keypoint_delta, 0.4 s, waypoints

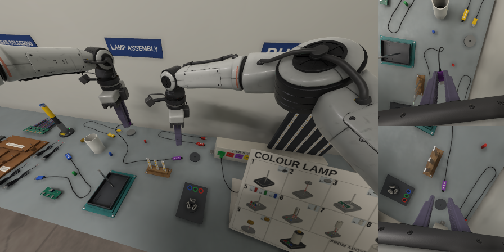R -44 399 372, 0 100 -1, -10 1 99, 36. L -275 359 430, 0 100 0, -10 0 99, 15. Base. Head 0 41. Camera 562, 0 66 75, 100 0 0

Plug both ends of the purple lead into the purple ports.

R486580509499501502499499502 L496498500502501486499501515 B500500500
